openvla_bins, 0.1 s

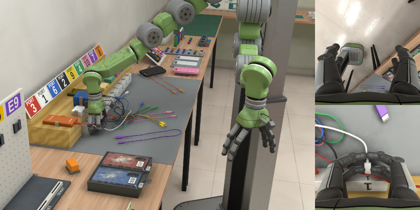R -264 108 1890, 6 91 41, -22 41 -89, 0, tips 18 -8 132, 18 5 131, -18 14 129, -18 -13 130. L 280 139 1277, -3 91 41, -93 13 -36, 126, tips 18 74 147, 18 -74 147, -18 -74 147, -18 74 147. Base. Camera 893, 3 -91 -41

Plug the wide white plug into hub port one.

128 128 128 128 128 128 0 128 128 128 128 128 128 128 128 128 128 128 128 128 128 128 128 128 128 255 128 128 128 128 128 128 128 128 128 128 128 128 128 128 128
